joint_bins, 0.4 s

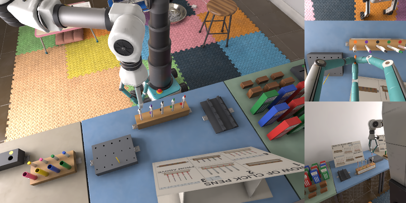R joints 61 68 -71 126 76 -90 4, 457 -314 965, 0 0 -100, 62 79 0, 2, tips 0 -7 199, 5 4 199, -7 4 200. Torso joints 446. Camera 827 -406 1556, -50 20 -84, 43 90 -4

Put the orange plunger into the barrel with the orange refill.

124 130 126 131 124 132 129 0 128 128 128 128 128 128 128 128 128 128
